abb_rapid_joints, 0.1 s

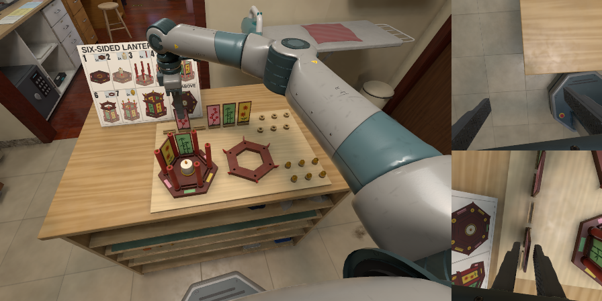R joints 88 7 -87 62 -94 92 -30, 722 2 104, 0 0 -100, -100 7 0, 24. L joints -9 113 14 127 110 -80 40, 410 443 228, 0 0 -100, 0 -100 0, 128. Torso joints 657. Base. Head -14 50. Camera 130 -16 577, 62 -16 -77, -25 -97 0
T_ROB_R: MoveAbsJ [87.7,6.9,-86.6,62.3,-93.7,91.5,-30.4], vmax, fine, tool0;
T_ROB_R: g_MoveTo 23.6;
T_ROB_L: MoveAbsJ [-9.4,112.7,14.3,127.0,110.4,-79.7,40.0], vmax, fine, tool0;
T_ROB_L: g_MoveTo 128.0;
Set_torso [657.1];
Set_base [0.0,0.0,0.0];
Set_head [-14.3,50.3];

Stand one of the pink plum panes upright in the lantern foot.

T_ROB_R: MoveAbsJ [87.5,7.0,-86.7,62.6,-93.8,91.3,-30.3], vmax, fine, tool0;
T_ROB_L: MoveAbsJ [-9.3,112.7,14.2,127.1,110.3,-79.8,40.0], vmax, fine, tool0;
Set_base [0.0,0.1,0.0];
